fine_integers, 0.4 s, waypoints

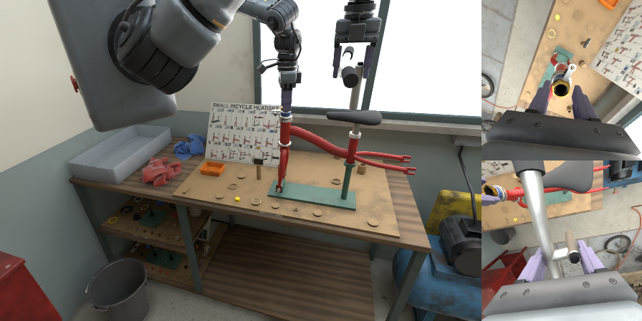R 515 -240 539, 0 0 -100, 64 -77 0, 61. L 509 2 391, 0 0 -100, 55 83 0, 43. Base. Camera -79 -694 698, 42 75 -50, 85 -52 -6
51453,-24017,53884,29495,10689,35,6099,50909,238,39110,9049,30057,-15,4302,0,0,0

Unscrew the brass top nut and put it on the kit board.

51481,-24034,54067,29493,10716,30,5100,50924,250,39124,20776,23560,-35,4302,13,17,-2
